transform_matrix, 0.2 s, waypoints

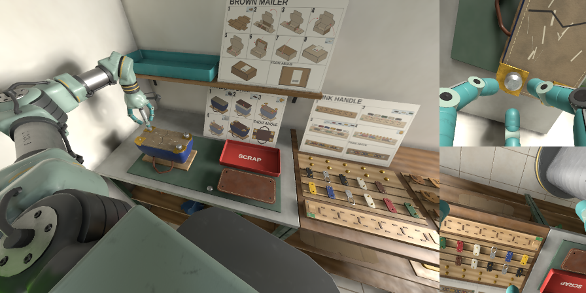R 330 -347 1117, 0 0 -100, 0 100 0, 142, tips 0 -82 147, 71 41 147, -71 41 147. L 402 622 988, 0 0 -100, -42 -91 0, 36, tips 0 26 146, 23 -13 146, -22 -13 146. Base. Camera 93 41 1405, 60 35 -72, 50 -86 0
right matrix: -1.000 0.000 0.002 0.330 0.000 1.000 -0.001 -0.347 -0.002 -0.001 -1.000 1.117; gripper: 0.142; thumb: 0.000 -0.082 0.147; index: 0.071 0.041 0.147; middle: -0.071 0.041 0.147
left matrix: 0.909 -0.416 0.001 0.402 -0.416 -0.909 -0.003 0.622 0.003 0.003 -1.000 0.988; gripper: 0.036; thumb: 0.000 0.026 0.146; index: 0.023 -0.013 0.146; middle: -0.022 -0.013 0.146
base: 0.000 0.000 0.000

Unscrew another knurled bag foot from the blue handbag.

right matrix: -1.000 0.000 -0.001 0.330 0.000 1.000 -0.001 -0.348 0.001 -0.001 -1.000 1.117
left matrix: 0.912 -0.411 0.002 0.402 -0.411 -0.912 0.000 0.621 0.002 -0.001 -1.000 0.968; gripper: 0.030; thumb: 0.000 0.024 0.146; index: 0.020 -0.012 0.146; middle: -0.020 -0.011 0.146
